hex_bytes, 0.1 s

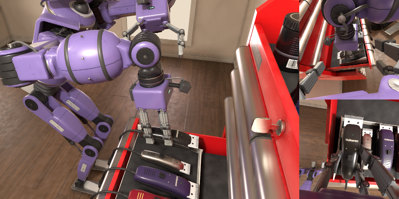R 37 492 500, 17 98 -7, -30 -2 -95, 42. L 19 324 614, 4 63 -77, -98 18 9, 128. Camera 619, 0 60 80, 100 -1 0

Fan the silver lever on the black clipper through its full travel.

78B80E7888C483880ABFA7FF7FE7FF800800800000
